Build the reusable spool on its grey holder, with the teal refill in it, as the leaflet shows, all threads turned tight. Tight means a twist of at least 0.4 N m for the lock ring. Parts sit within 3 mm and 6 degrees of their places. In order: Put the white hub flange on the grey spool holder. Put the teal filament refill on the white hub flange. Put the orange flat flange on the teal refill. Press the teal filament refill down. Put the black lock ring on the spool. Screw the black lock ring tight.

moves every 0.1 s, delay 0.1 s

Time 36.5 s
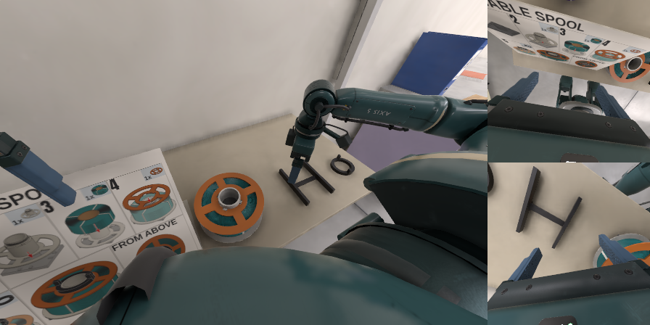C546 R543596337499600500462500408110e611541304 L429547270500600500589500546110e373513224

R551500523500502500500
R551500523500503499500
R551500523
R551500523501502500500
R551500523501503500500e507500487
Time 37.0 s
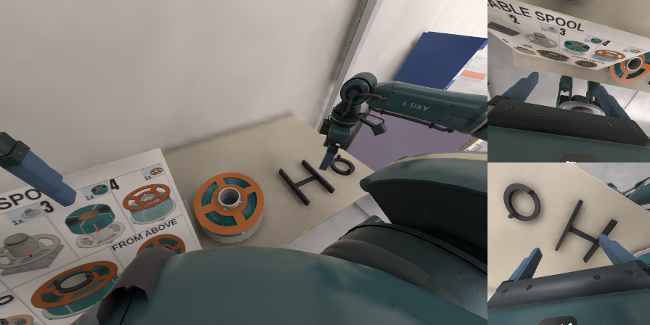C546 R571596349499600500458500409110e618538290 L429547270500600500589500546110e373513224

R551501523e504502491
R550503523500502499500
R547507521500503499500
R533519515
R518530508
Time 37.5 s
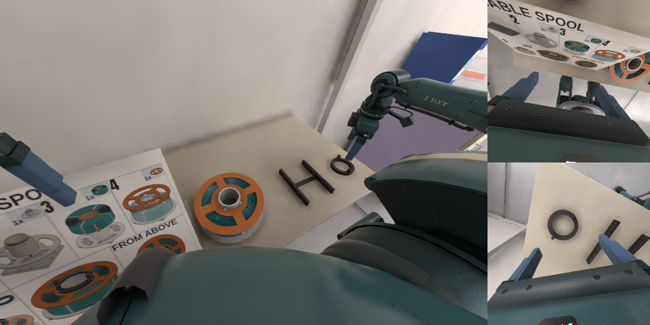C546 R595600360500600500454500411110e618538289 L429547270500600500589500546110e373513224

R506533503
R501527501
R499515500
hold
hold
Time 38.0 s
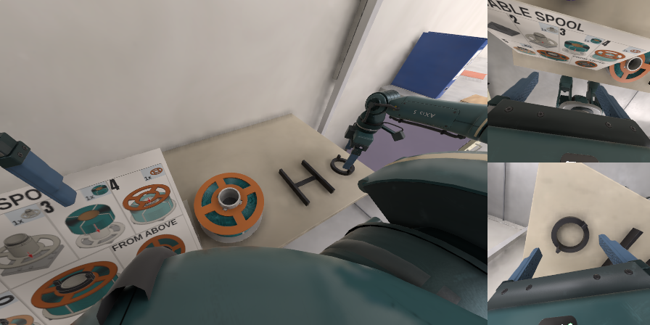C546 R597611361500600500454500411110e618538291 L429547270500600500589500546110e373513224

hold
R500508498500501500494
R500517496
R500522497500501500500
R499521499
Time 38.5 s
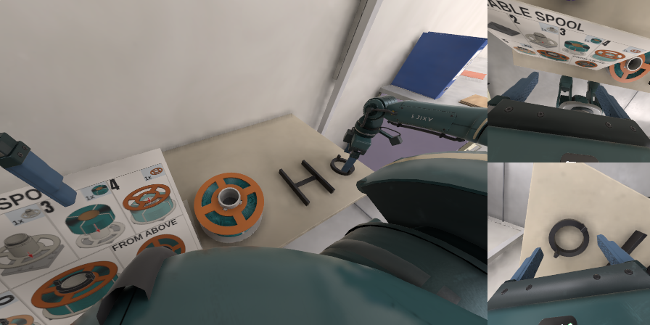C546 R597617360500600500453500412104e618539291 L429547270500600500589500546110e373513224

R500518500
R500513500
R500507500
hold
hold
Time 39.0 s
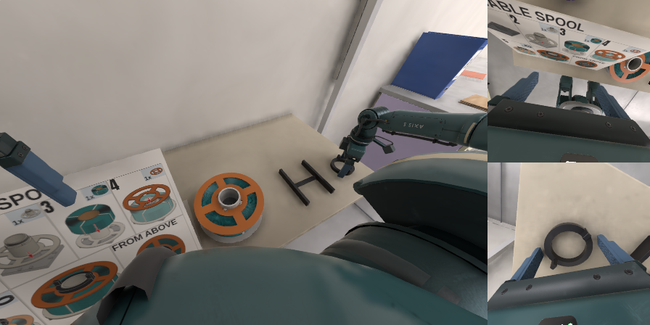C546 R597622359500600500453500412104e617539293 L429547270500600500589500546110e373513224

hold
R500500500500500500469
hold
hold
hold
hold
